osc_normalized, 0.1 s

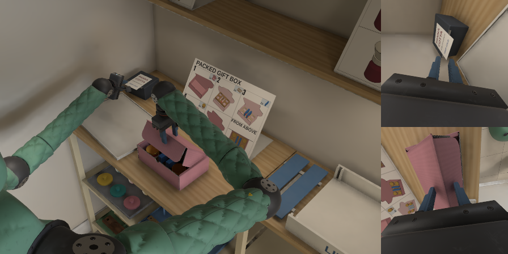R 833 -75 179, 7 -4 -100, -91 41 -8, 45. L 1152 294 117, 88 2 -48, -48 14 -87, 20. Base. Camera -239 -563 1225, 71 27 -65, 36 -93 0

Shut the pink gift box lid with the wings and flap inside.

[0.013, -0.003, 0.013, 0.016, 0.028, 0.003, 0.20, 0.000, 0.000, 0.000, 0.000, 0.000, 0.000, 0.63, 0.000, 0.000, 0.000]
